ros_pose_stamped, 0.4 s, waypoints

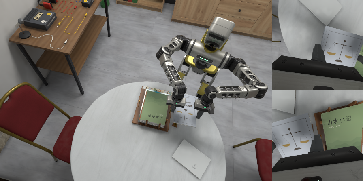R 570 -36 155, 16 8 -98, 28 -96 -3, 0. L 526 127 156, 33 7 -94, 30 -95 3, 0. Base. Camera 1167 -30 1269, -47 -22 -86, -49 87 4
right_pose: {position: {x: 0.5695, y: -0.0364, z: 0.1551}, orientation: {x: -0.986, y: -0.140, z: -0.084, w: 0.028}}
right_gripper: {position: 0.0000}
left_pose: {position: {x: 0.5265, y: 0.1266, z: 0.1563}, orientation: {x: -0.973, y: -0.152, z: -0.173, w: 0.010}}
left_gripper: {position: 0.0000}
base: {forward: 0.0000, left: 0.0000, turn_left: 0.000}

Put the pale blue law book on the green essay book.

right_pose: {position: {x: 0.5896, y: -0.1169, z: 0.1747}, orientation: {x: -0.986, y: -0.139, z: -0.082, w: 0.038}}
left_pose: {position: {x: 0.5507, y: 0.0344, z: 0.1766}, orientation: {x: -0.974, y: -0.144, z: -0.175, w: -0.001}}
base: {forward: -0.0001, left: 0.0000, turn_left: 0.000}
